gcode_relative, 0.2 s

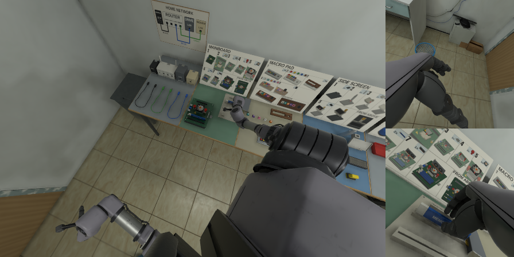R 258 -698 44, 16 -40 -90, 24 -87 43, 18, tips 15 30 124, 22 63 125, 5 63 125, -11 40 66, -27 38 59. L 500 404 216, 75 17 -65, 52 -75 41, 96, tips 15 12 123, 26 -105 124, 5 -106 125, -16 -106 122, -40 -102 103. Base. Camera 193 -45 925, 21 -29 -93, -81 -59 0

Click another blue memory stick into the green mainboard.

T1 G91 G1 X0.1 Y-0.1 Z-2.6 A0.0 B0.0 C0.0 S17.7
